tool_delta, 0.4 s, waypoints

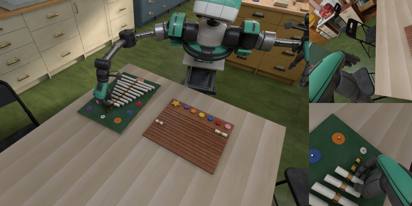R -242 719 740, 19 94 29, -45 35 -82, 10, tips 14 34 124, 24 59 126, 6 59 125, -10 43 56, -22 41 51. L 602 442 625, 0 100 0, 8 0 100, 96, tips 15 12 123, 21 -106 124, 4 -106 125, -13 -107 122, -28 -104 102. Base. Camera 760, 1 70 71, 100 -2 0

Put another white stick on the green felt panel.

R500503508500500500490t502514496i499492497m500493497r500500500l500500500 L500501500 B500500500
